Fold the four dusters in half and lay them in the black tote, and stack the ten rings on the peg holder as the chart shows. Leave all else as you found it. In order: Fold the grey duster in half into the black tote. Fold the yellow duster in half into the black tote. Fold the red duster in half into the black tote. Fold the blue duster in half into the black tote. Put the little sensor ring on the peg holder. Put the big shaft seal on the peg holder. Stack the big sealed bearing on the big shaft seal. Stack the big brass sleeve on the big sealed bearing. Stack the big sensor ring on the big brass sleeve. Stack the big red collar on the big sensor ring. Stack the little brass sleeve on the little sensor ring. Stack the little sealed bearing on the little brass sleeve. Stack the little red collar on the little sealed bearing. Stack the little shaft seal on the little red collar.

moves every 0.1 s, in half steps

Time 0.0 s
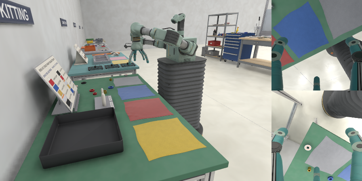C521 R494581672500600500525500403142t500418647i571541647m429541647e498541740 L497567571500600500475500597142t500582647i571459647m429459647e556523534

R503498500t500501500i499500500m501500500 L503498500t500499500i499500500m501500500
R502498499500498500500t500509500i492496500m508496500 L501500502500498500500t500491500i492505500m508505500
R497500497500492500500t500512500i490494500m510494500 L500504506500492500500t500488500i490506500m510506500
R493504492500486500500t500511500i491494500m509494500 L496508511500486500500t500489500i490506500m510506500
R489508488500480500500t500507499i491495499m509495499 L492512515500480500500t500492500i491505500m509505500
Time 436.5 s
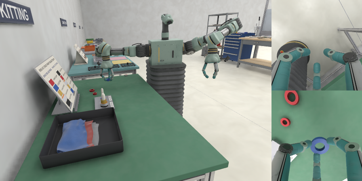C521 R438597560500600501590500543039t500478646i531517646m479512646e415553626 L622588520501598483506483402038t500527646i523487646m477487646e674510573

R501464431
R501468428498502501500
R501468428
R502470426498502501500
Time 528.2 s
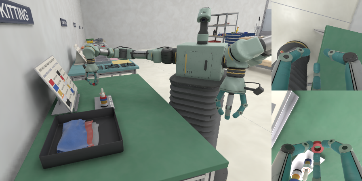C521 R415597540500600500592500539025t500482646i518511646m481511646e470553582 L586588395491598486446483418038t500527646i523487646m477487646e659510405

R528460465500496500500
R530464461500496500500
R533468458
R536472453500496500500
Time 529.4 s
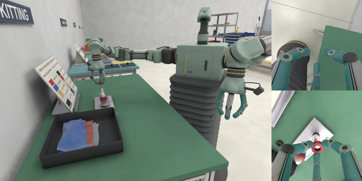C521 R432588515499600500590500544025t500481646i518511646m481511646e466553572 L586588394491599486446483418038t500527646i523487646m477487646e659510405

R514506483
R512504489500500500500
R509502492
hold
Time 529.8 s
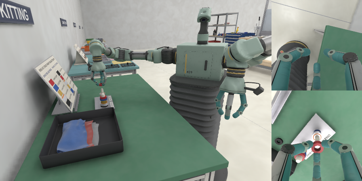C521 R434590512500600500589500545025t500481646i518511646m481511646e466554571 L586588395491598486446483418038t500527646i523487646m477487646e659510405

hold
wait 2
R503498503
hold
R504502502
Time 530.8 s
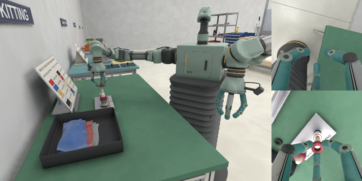C521 R434591512500600500589500545025t500481646i518511646m481511646e466554571 L586588395491598486446483418038t500527646i523487646m477487646e659510405

R504506502
R503506503
R501508502
R503508500
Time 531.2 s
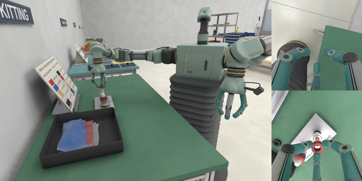C521 R434593512500600500589500545025t500481646i518511646m481511646e466555572 L586588395491598486446483418038t500527646i523487646m477487646e659510405

R503508500
R503506500
R504506502
R503506500
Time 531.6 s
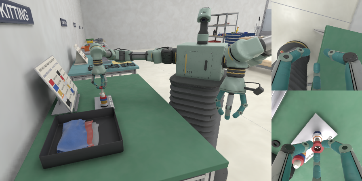C521 R434595512500600500589500545025t500481646i518511646m481511646e466556572 L586588395491598486446483418038t500527646i523487646m477487646e659510405

R503508500
R503508500i488496495
R503508500
R501510502
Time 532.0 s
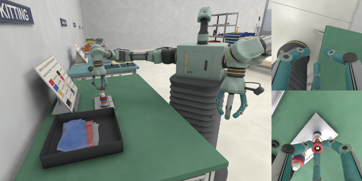C521 R434597512500600500589500545025t500482646i518511646m481511646e466556572 L586588394490598486446483418038t500527646i523487646m477487646e659510405

R501510502
R501510502
R501508502
R501508502
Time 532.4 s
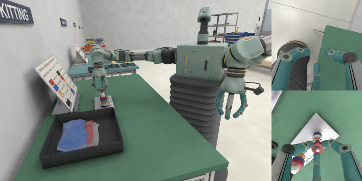C521 R434600512500600500589500545025t500482646i518512646m481512646e466557573 L586588394490598486446483418038t500527646i523487646m477487646e659510405

R501508502
R501510502
R501510502
R501508502
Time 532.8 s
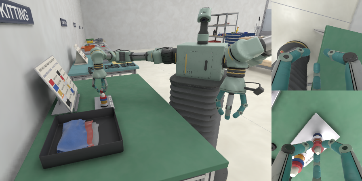C521 R434602512500600500589500545025t500482646i518512646m481512646e466557573 L586588394490598486446483418038t500527646i523487646m477487646e659510405

R501506502
R501506502
R503506500
R503504500
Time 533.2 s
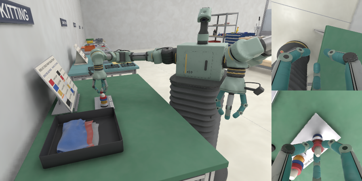C521 R434603512500600500589500545025t500482646i518512646m481512646e466558573 L586588394490598486446483418038t500527646i523487646m477487646e659510405

R501502502i489494495
R501502502
hold
hold
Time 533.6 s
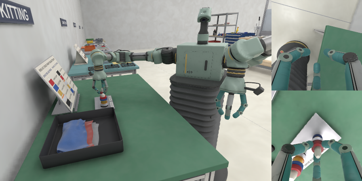C521 R434604512500600500589500545025t500482646i518511646m481512646e466558573 L586588394490598486446483418038t500527646i523487646m477487646e659510405

hold
Rt500504498i492496496m510496496
Rt500501500i497499499m503499499
Rt500499500i501500500m499500500
Rt500498500i502501500m498501500
Rt500497500i503501500m498501500
Rt500496500i504502500m497502500
R504496502t500488500i509505500m491506500
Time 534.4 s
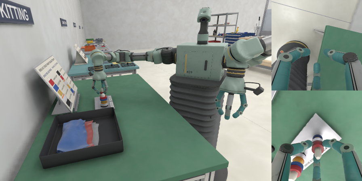C521 R434605512500600500589500545033t500478646i521513646m477513647e466558573 L585588394491599486446483418038t500527646i523487646m477487646e659510405

Rt500489500i507504500m492505500
Rt500492500m496502500
Ri502501500
hold
R503496500t500499500
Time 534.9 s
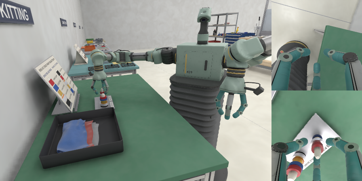C521 R434604512500600500589500545050t500467646i528517646m471517647e467558574 L586588395491598486446483418038t500527646i523487646m477487646e659510405

R503494500
R503490500
R503488500
R503484500
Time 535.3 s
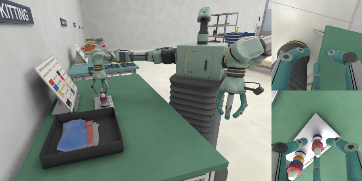C521 R434603512500600500589500545051t500466646i528517646m471517647e466558573 L586588395491598486446483418038t500527646i523487646m477487646e659510405

R503482500
R504476502
R503470500
R503464500
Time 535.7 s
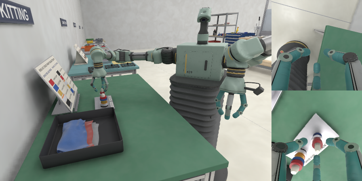C521 R434599512500600500589500545051t500466646i528517646m471517647e466557573 L586588395491598486446483418038t500527646i523487646m477487646e659510405

R502464496
R500464494
R501464492
R499468493
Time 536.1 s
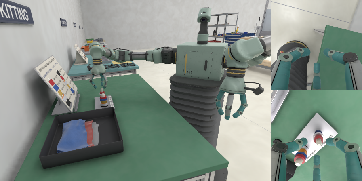C521 R434593510500600500589500545051t500466646i528517646m471517647e465555571 L586588394491598486446483418038t500527646i523487646m477487646e659510405

R500474494
R500482494
R502486496e497488487 Le496502498
Re498488491
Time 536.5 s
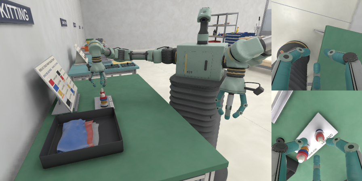C521 R433590509500600500589500545051t500466646i528517646m471517647e465554569 L586588395491598486446483418038t500527646i523487646m477487646e659510405

hold
R503496500
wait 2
R501496492500498500500
R497494481500496500500
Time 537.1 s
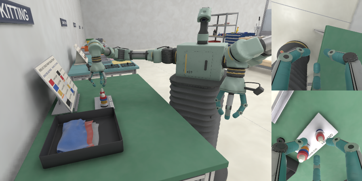C521 R433590509500600500589500545051t500466646i528517646m471517647e465553568 L586588395491598486446483418038t500527646i523487646m477487646e659510405

R491494468501492502500
R487492458501490502500e490484453 Le496502498
R482490446500488500500e490476443
R479488436500486500500
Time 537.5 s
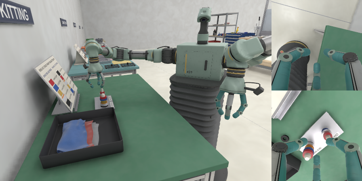C521 R430589502500600500586500550051t500466646i528517646m471517647e463550561 L586588394491599486446483418038t500527646i523487646m477487646e659510405

R476490430500484500500
R478494429500484500500e494480417
R479498428498484501500
R481498429500486503500
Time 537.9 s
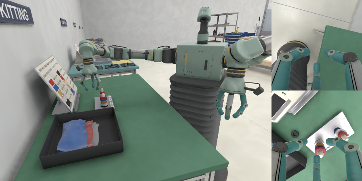C521 R426588488501600500581499559051t500466646i528517646m471517647e462546546 L586588394491599486446483418038t500527646i523487646m477487646e659510405

R482502428500486503500
R482506428498486501500
R485512434500488500500
R487516442500490500500
